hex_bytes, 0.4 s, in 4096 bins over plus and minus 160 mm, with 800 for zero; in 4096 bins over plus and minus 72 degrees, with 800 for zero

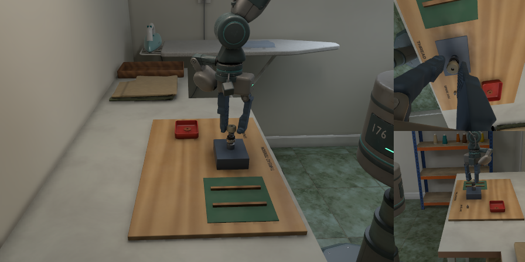R 78 363 749, -1 100 0, -92 -1 40, 31. Camera 472, 0 45 89, 100 1 0

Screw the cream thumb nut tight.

8877BE80580780A280A69
